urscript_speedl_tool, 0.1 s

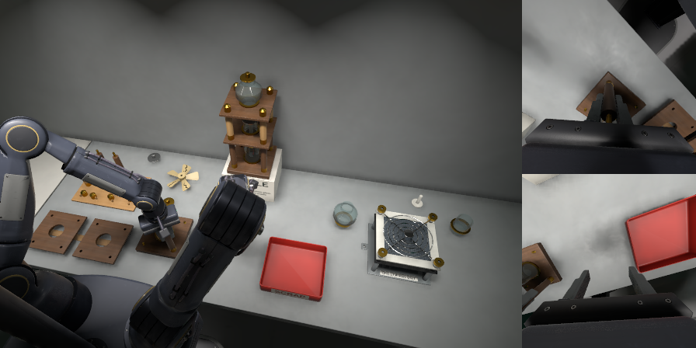R -84 906 531, 0 100 1, 90 0 -43, 72. L -328 965 556, 0 100 0, -91 0 -41, 21. Base. Camera 1887, -2 77 64, 100 2 0

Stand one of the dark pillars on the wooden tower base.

speedl(in_tool([0.000, 0.000, 0.000, 0.00, 0.00, 0.00]), a=5) # right
rq_move(89) # right
speedl(in_tool([0.000, 0.000, 0.000, 0.00, 0.00, 2.02]), a=5) # left
rq_move(255) # left
set_base([0.000, 0.000, 0.00])
